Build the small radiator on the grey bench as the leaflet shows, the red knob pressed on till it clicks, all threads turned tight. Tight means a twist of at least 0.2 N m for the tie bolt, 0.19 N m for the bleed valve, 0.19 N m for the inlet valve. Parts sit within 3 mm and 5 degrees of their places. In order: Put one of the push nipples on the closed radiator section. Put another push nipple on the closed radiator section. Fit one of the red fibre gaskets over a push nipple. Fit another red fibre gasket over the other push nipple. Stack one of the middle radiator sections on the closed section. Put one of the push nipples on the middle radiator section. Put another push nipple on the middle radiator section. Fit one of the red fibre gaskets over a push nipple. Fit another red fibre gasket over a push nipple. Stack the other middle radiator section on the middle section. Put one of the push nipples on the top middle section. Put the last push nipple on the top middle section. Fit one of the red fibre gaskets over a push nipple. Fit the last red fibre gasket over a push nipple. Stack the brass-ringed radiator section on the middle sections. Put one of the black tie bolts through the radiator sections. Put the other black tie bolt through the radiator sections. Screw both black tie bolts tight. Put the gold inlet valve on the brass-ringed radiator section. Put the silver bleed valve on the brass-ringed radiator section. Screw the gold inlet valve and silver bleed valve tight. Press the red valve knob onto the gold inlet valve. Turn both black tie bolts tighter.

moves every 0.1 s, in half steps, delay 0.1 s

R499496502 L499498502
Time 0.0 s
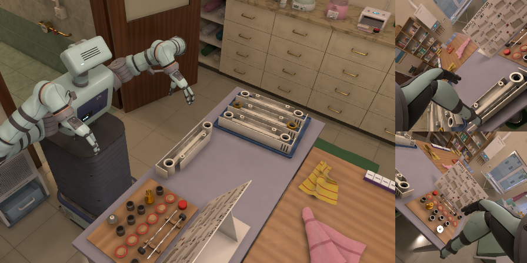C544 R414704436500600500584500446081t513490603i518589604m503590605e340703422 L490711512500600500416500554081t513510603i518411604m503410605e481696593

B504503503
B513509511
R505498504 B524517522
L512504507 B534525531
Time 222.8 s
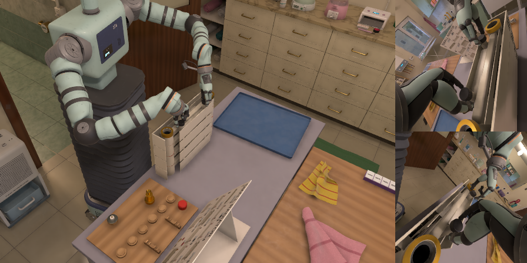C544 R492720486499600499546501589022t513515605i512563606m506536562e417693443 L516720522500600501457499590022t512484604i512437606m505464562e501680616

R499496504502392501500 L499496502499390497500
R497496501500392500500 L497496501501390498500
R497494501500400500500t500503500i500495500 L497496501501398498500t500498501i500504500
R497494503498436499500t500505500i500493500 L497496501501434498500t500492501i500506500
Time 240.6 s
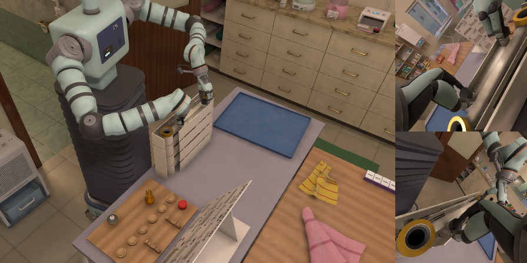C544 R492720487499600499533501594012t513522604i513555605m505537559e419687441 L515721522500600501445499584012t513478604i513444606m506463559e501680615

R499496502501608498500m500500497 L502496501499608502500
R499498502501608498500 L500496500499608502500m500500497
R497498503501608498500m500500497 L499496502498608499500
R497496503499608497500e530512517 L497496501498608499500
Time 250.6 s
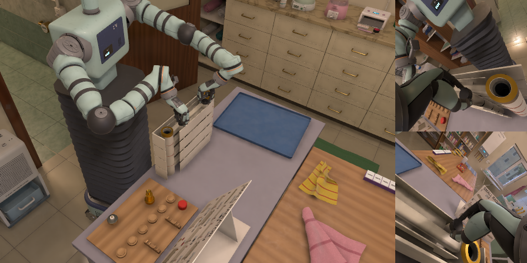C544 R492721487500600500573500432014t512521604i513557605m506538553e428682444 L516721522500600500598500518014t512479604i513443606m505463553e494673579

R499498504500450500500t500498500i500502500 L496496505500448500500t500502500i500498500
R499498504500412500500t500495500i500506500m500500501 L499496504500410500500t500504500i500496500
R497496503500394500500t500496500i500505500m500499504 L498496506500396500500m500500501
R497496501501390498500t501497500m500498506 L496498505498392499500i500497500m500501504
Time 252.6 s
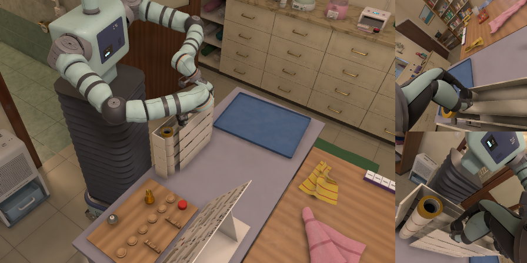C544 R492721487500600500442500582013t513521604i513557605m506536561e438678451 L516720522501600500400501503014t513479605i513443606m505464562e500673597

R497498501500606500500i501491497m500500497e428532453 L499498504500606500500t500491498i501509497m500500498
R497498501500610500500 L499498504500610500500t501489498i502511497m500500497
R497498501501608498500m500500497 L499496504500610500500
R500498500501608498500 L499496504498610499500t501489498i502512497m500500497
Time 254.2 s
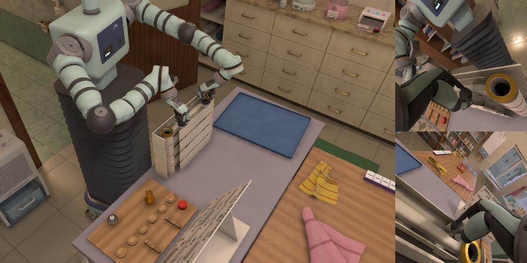C544 R492721487500600500573500432014t513521605i512557605m506537553e428681444 L516720522500600499598500518013t513478604i513442606m506463554e494672579

R497498503499448502500t500498500i500502500 L497496503501448498500t500502500i500498500
R499498502500410500500t500496500i500504500 L499498504501410498500t500506500i500495500m500500501
R499496502500394500500t500496500i500503500m500499502 L498498506498394499500t500505500m500500504
R497496501500392500500m500499505 L498496506498392499500m500500505
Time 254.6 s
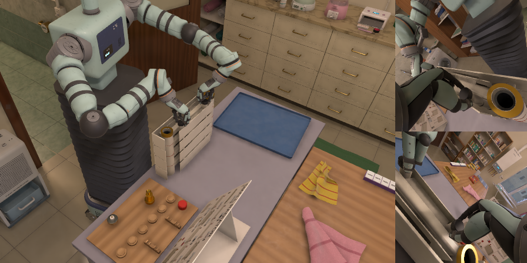C544 R492721487499600500593501463017t513519604i512560605m506537553e420684440 L516721522501600501585499553017t513481604i513440606m506463555e498678592

R497496501501390498500i500501500m500499506 L499496504497392501500m500500505
R500496500503390499500m500500505 L497498501497390501500m500500504
R501496498503392499500m499500504 L497498501498392499500
R500496500503392499500 L497498501498392499500
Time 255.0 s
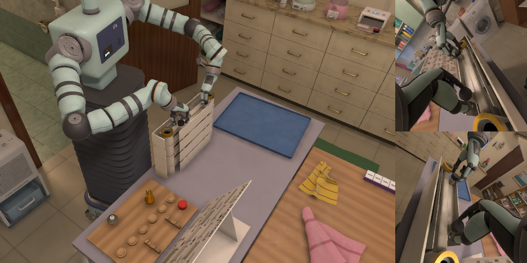C544 R491721487499600499590502544020t513516604i512562605m506536559e411681435 L516720522501600501518498598022t512485604i513436606m506464561e500682613

R501496503502392501500m500500502 L497496501497392501500i500501500
R501496503502390501500 L497496501497392501500
R499494502502392501500 L500498500498392499500
R497496503500392500500 L500498500498390499500
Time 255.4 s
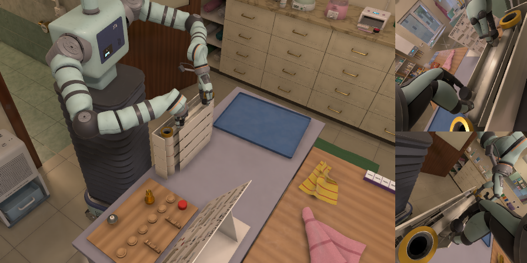C544 R492721487499600500527501596021t513516604i512563605m505536562e420682439 L515721522499600501440499580022t512485604i513437606m506464562e501679615

R497496503500392500500 L497496501500392500500
R497496503500398500500t500503500i501498500 L497496503501398498500t500497500i500505500
R499496502498434499500t500505500i501492500 L497496501501434498500t500491500i500507500
R499496502496474499500i500491500 L497496501503472499500t500492500
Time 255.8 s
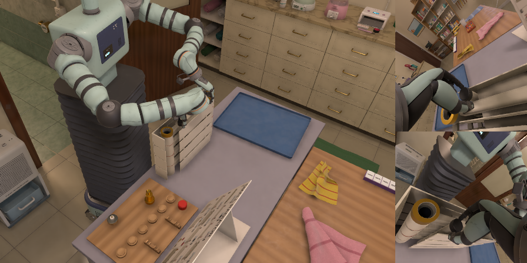C544 R492721487500600501449499586020t513516604i512562605m506536562e437678450 L516721522500600499401500511022t513484604i513438606m506464562e500677600

R497496503497496501500t500505500i500496500 L497496503502494501500t500495500i500506500
R495496502497512501500t500501500i500498500 L497496503502512501500t500499500i500504499
R495498502498552499500t500504499i501497499 L497498503500552500500t501496499i501508498m500500499
R497498501498590499500t500507498i501492498m500500498 L497498503500590500500t501491498i501511497m500500497
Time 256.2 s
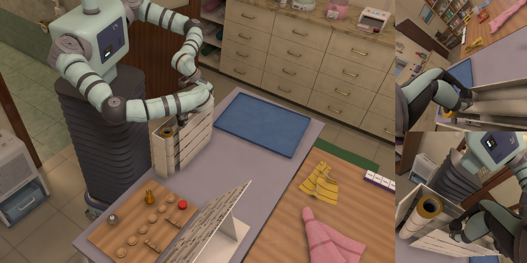C544 R492720487499600500442500582014t513520605i513557605m506536562e438677451 L516720522500600500400500503014t513479605i513443606m506464562e500676598

R497498501500606500500t501511497i501489497m500500497 L497496503500606500500t501488497i502511497
R497498501501608498500 L499496504500608500500t500488497i501512497m500500497
R497496501501608498500m500500497e427514461 L499498504500610500500m500500497
R497496501501610498500m500500497 L499498502497610501500
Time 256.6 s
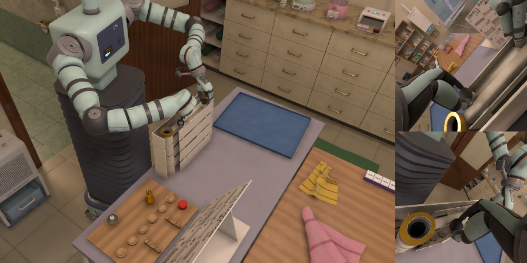C544 R492721487499600499514501599012t513521604i513556605m506536560e423681441 L516721522500600501429499570012t513478604i513444606m506463559e501680613

R497498501501610498500 L501496503497608501500i502513496m500500497
R499498502501608498500m500500497 L501496503498608499500
R499498504501608498500e488496493 L501496503499608502500
R497496503501608498500 L499496502499608502500m500500498
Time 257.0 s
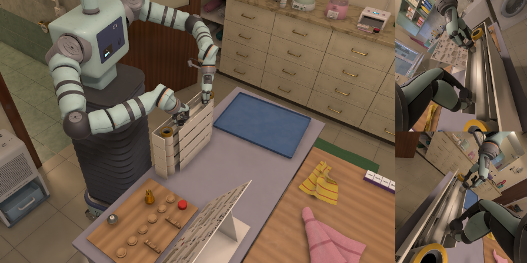C544 R492721487499600499582501557012t513521604i513556605m506536556e412679435 L516721522501600501504499600012t513478604i512444605m506463556e501680615

R497496501501608498500m500500498 L499496502498608499500
R499498504499610497500 L497496501500608500500
R499496504498610499500 L497496501500608500500i502512497m500499499
R499496504498602499500m500501499 L497496501500602500500
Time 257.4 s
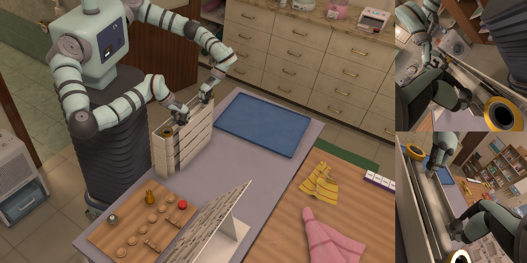C544 R492721487499600500597501477012t513521604i512556605m506536554e417681438 L516721522500600500577500564012t512478604i512445605m506463554e499679597

R499496504497562497500 L495496502501562498500
R499494504496522499500 L494496504501520498500
hold
R498496506500500500500
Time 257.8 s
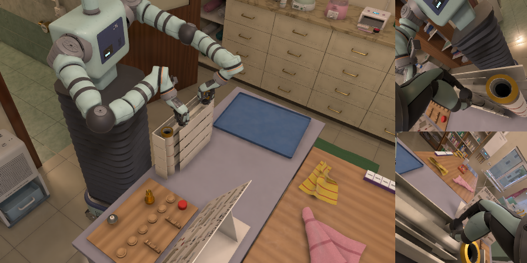C544 R492721486500600500575500434012t513521604i512556605m506537553e428679443 L516721522500600499598501520013t512478604i513444606m506462553e494673581

L497496503
hold
Rt500508498i501492498 Lt500492498i501509498
R499496502500504500500t500503500i500497500 L497496501500504500500t500497499i500503499
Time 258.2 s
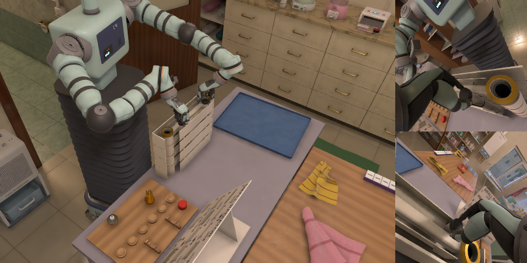C544 R492721487500600500575500434013t513521604i512556605m506537553e428680443 L516721522500600500598500520013t512478604i513444606m506462553e494673580

R499494502500506500500t500499500i500501500 L497496501500506500500t500501500i500499500
R497496501500500500500t500499500i500501500 L497498503500500500500t500501500i500499500
R497498503500488500500t500498500i500502500 L497498503500488500500t500502500i500498500
R497496503500452500500t500498500i500502500 L499496504501452498500t500502500i500498500
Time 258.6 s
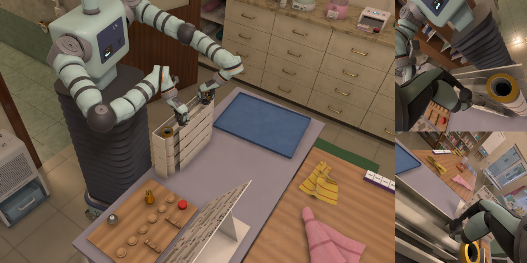C544 R492721486500600500574500433015t513520604i512557605m506537553e428679443 L516721521500600500598500519015t512480604i512443606m506462553e493673578

R497496503501416503500t500496500i500504500 L499496504501416498500t500506500i500493500m500500501
R499496504500402500500t500497500i500504500m500500502 L496498505498402499500t500505500i500495500m500501505
R499496502501398498500m500500505 L498496506497398501500t500503500m500501506
R497498501500396500500i500502500 L499496504497398501500m500501506
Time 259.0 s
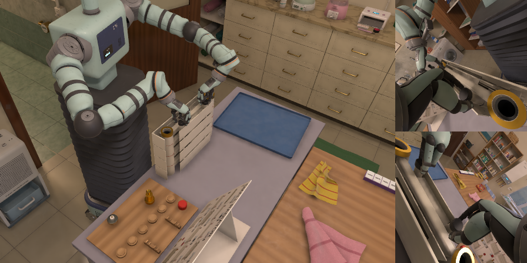C544 R492721487499600500598501480020t513517604i512561605m506537553e417681438 L516721521501600501575498566022t512484604i512437606m506463555e499679597

R498498499502398501500m499500505 L497498501497398501500t501500500m499500505
R500496500503398499500m499500505e494500498 L497498501497398501500
R500496500503398499500m500499504 L499498502498398499500
R500498500502398501500m500500502 L497496501498400499500m500500501
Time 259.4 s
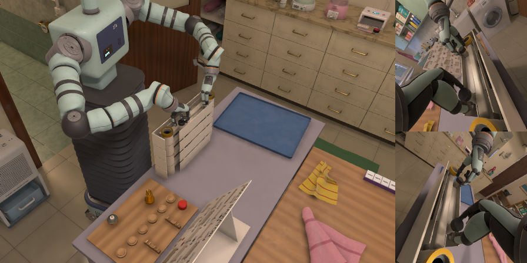C544 R492721487499600499583501556021t513516604i512563605m505537559e411679435 L516721522500600501505499600023t513485604i512436606m505464561e501679615

R499496502502398501500m500500501 L497496501497400501500
R499496504500398500500m500500501 L499496502498398499500
R499496504501398498500 L499496502498396499500
R499496502500398500500 L499496502498398499500
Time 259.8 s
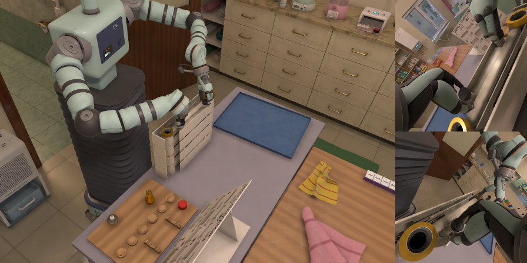C544 R492721487499600500520501598021t513516604i512563605m505537562e422681440 L516721522500600501434499575023t513485604i512436606m505464562e502676614

R497496503500406500500t500503500i500497500 L497498501501404498500t500497500i500505499
R497496503498438499500t500505500i500495500 L497496501501436498500t500492500i500507499
R497496501497474501500 L497496501503474499500t500490500i500506500
R497496503497496501500t500504500i500495500 L497496503502496501500t500496500i500504500
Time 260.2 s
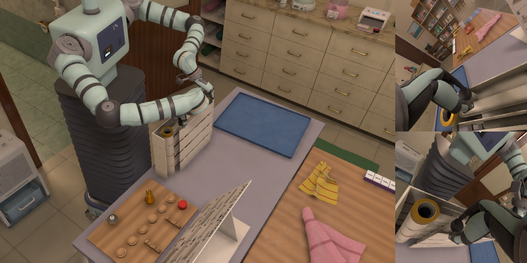C544 R492721487500600501456499590018t513518604i512561605m505536562e435678448 L516721522500600499402501519019t513483604i512440605m505464562e501674601

R497496503498512499500t500504500i500495500 L497496503500512500500
R497498503498550499500i500495500 L499498504500548500500t500498499i501504499
R497498503500584500500i501496499 L499498502502584501500t500493498i501508498m500500498
R497498501500598500500t501507498i502493498m500500498 L497496501500600500500t501489497i502510497m500500497
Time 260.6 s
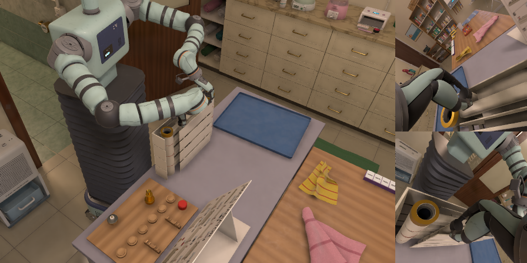C544 R492721487500600499470500595013t513521605i512557606m505536562e432679446 L516721522500600500406500533014t513479605i513442605m505464562e501675604

R498498499500602500500t501511497i502490497m500500497 L497496503498602499500t501490498
R497498501501604498500 L499496504500602500500i501510498m500500497
R497498501501604498500t501511497i501490497m500500497 L499496502499602502500m500500497
R497498501501602498500m500500497e460494481 L501496503497602501500
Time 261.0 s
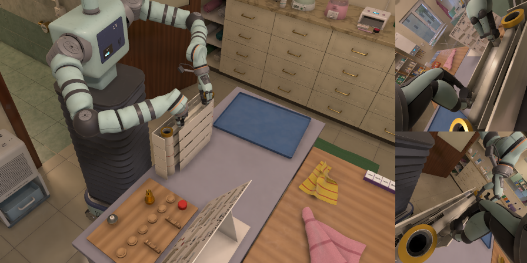C544 R492721487499600499544501590012t513522604i513556605m505536560e417680437 L515721522501600501455499589012t513478604i513443605m505464559e502676616

R499496502501600498500 L501496503497602501500m500500497
R499496504501602498500 L500496500500602500500
R499496504501602498500m500500497 L500498500500602500500
R499496502500602500500 L497496501500602500500m500500498
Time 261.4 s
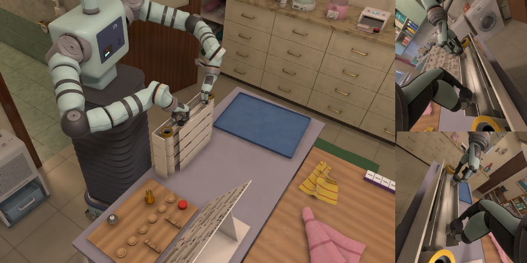C544 R492721487499600500595501532012t513522604i513556605m505536557e411678434 L516721522500600501531499595012t513478604i513443605m505464556e501678611

R497498501498602499500 L496496501500602500500
R497496503498602499500t502511498m500501498 L497498501500602500500
R499496504498594499500 L497496501501594498500m500499499
R499496502496558499500 L497496503501558498500
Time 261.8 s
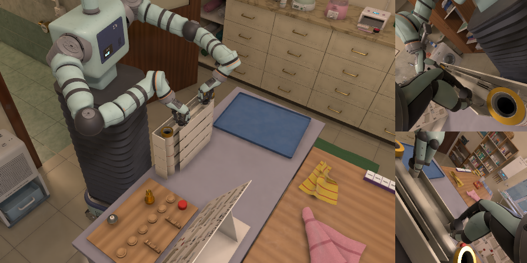C544 R492721487500600501590501455012t513522604i513556605m505537554e422679439 L516721522499600500589501545012t513478604i513443605m505464554e497675589

Le484498467
L494496504
hold
hold
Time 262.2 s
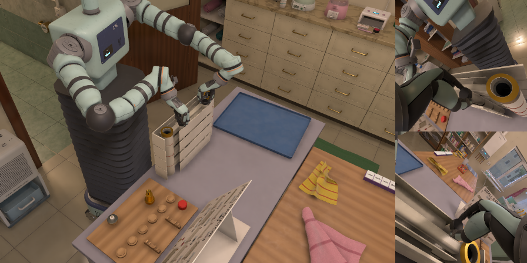C544 R492721486500600500575500434012t513522605i513556605m505537553e428678443 L516721521500600500598500520012t513478604i513443605m505463553e494674579

hold
hold
hold
R497498501 L497496501
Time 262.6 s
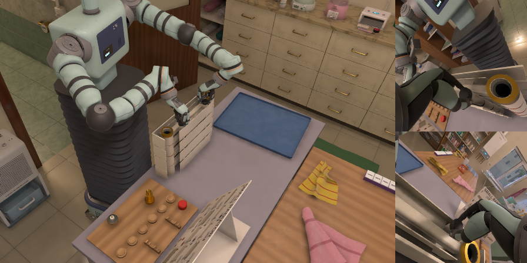C544 R492721486500600500576500434012t513522605i513556605m505537553e428678443 L516721521500600500598500521012t513478604i513443605m505463553e494673579

hold
hold
hold
R497498501500502500500t501508498i501492498 L497496503500502500500t500493498i501507498
R497498501500504500500t500503500i500497500 L497496503500504500500t500498499i500503499
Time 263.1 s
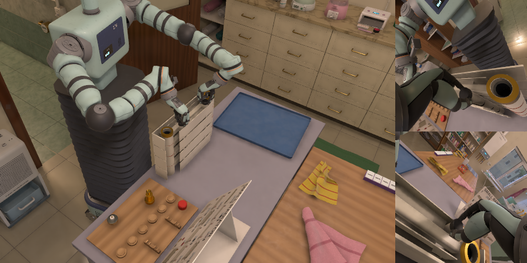C544 R492721486500600500575500434012t513522605i513556605m505537553e428678443 L516721521500600500598500521012t513478604i513443605m505463553e493673579

R499496504500500500500t500499500i500501500 L496498505500500500500t500501500i500499500
R499496504500492500500t500499500i500501500 L496498505500488500500t500501500i500499500
R497498501500482500500t500498500i500502500 L497496503500454500500t500502500i500498500
R497498503503474499500t500498500i500502500 L499496504500420500500t500502500i500498500
